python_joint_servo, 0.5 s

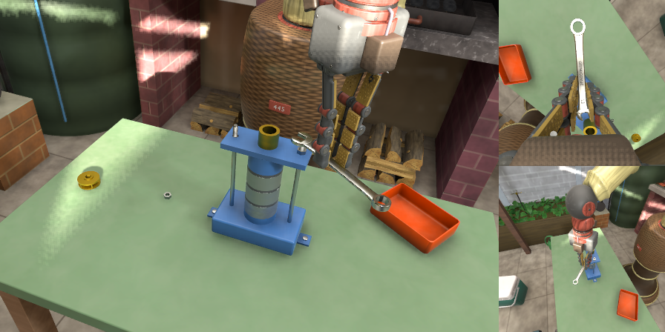R joints -21 25 24 73 0 58 -36, 654 239 246, 0 0 -100, 84 -54 0, 13. Torso joints 258. Camera 1091 317 547, -72 -31 -62, -44 89 6
arm.servo_j([-0.365, 0.429, 0.415, 1.279, -0.002, 1.014, -0.636])
arm.gripper.move(0.013)
torso.move(0.258)

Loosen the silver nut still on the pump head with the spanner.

arm.servo_j([-0.393, 0.421, 0.457, 1.326, 0.004, 0.943, -0.574])
arm.gripper.move(0.000)
